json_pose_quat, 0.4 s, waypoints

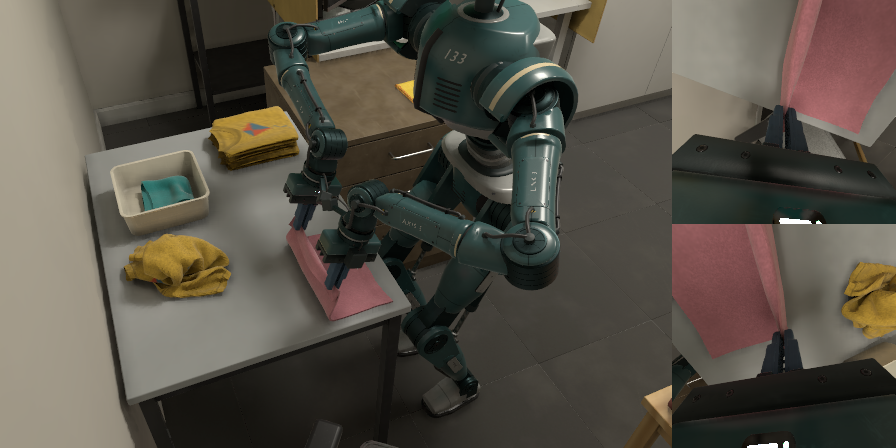R 446 33 87, 33 -1 -94, 94 0 33, 4. L 445 222 90, 33 -1 -94, -94 1 -33, 5. Base. Camera 745 963 988, -28 -68 -68, -92 38 0
{"right": {"position": [0.446, 0.033, 0.087], "rotation": [0.122, 0.697, 0.697, 0.113], "gripper": 0.004}, "left": {"position": [0.445, 0.222, 0.090], "rotation": [0.117, -0.694, 0.700, -0.121], "gripper": 0.005}, "base": [0.000, 0.000, 0.000]}

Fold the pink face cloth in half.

{"right": {"position": [0.407, 0.033, 0.075], "rotation": [0.174, 0.687, 0.686, 0.165], "gripper": 0.001}, "left": {"position": [0.407, 0.223, 0.078], "rotation": [0.168, -0.684, 0.689, -0.171], "gripper": 0.007}}
